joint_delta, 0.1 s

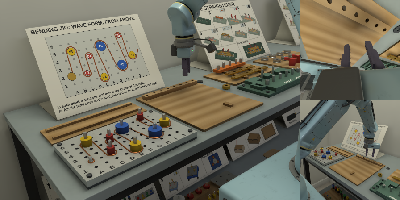R joints 29 37 36 101 -43 60 -35, 568 -42 85, -1 0 -100, 60 -80 0, 34. Torso joints 458. Camera -156 589 368, 78 -51 -37, -57 -82 -6

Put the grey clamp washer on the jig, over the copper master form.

R533535495433481540387500
